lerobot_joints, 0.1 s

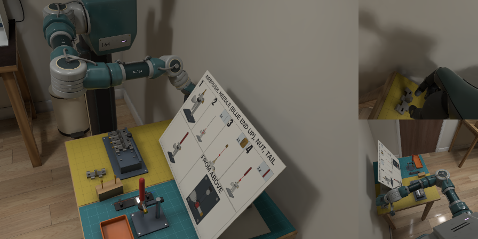R joints 84 16 -94 104 58 -55 24, 477 169 43, 18 -7 -98, 34 94 0, 10, tips 15 28 124, 16 64 126, 6 43 74, -10 40 66, -21 39 60. Torso joints 604. Camera 1161 -407 703, -64 47 -61, 55 83 7
{"j1.pos": 83.8, "j2.pos": 15.9, "j3.pos": -94.4, "j4.pos": 104.3, "j5.pos": 57.7, "j6.pos": -54.7, "j7.pos": 24.1, "grip.pos": 11, "thumb_x.pos": 15.2, "thumb_y.pos": 28.3, "thumb_z.pos": 124.2, "index_x.pos": 15.7, "index_y.pos": 64.3, "index_z.pos": 125.7, "middle_x.pos": 6.1, "middle_y.pos": 43.3, "middle_z.pos": 73.8, "ring_x.pos": -10.1, "ring_y.pos": 39.9, "ring_z.pos": 65.8, "little_x.pos": -21.4, "little_y.pos": 39.1, "little_z.pos": 59.6, "t1.pos": 604.1}

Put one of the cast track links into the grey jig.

{"j1.pos": 82.4, "j2.pos": 15.7, "j3.pos": -95.4, "j4.pos": 103.8, "j5.pos": 55.7, "j6.pos": -53.7, "j7.pos": 24.6, "grip.pos": 0, "thumb_x.pos": 15.7, "thumb_y.pos": 34.0, "thumb_z.pos": 122.7, "index_x.pos": 16.1, "index_y.pos": 58.8, "index_z.pos": 123.2, "middle_x.pos": 6.0, "middle_y.pos": 43.3, "middle_z.pos": 74.0, "ring_x.pos": -10.2, "ring_y.pos": 40.0, "ring_z.pos": 65.5, "little_x.pos": -21.4, "little_y.pos": 39.2, "little_z.pos": 59.4, "t1.pos": 604.6}
